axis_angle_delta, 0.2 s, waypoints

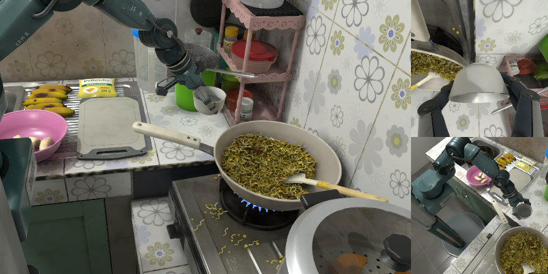R 307 -498 992, 5 -58 -81, 100 8 1, 68, tips 0 -43 122, 10 39 123, -10 39 123. Camera -519 -248 1495, 78 -24 -58, -24 -97 8

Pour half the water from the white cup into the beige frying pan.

position: -3.8 -0.9 0.9; rotation: 0.01 0.01 -1.00 8.3; gripper: 5.3; thumb: 0.0 1.8 -0.1; index: 0.0 -1.6 -0.1; middle: 0.0 -1.6 -0.1
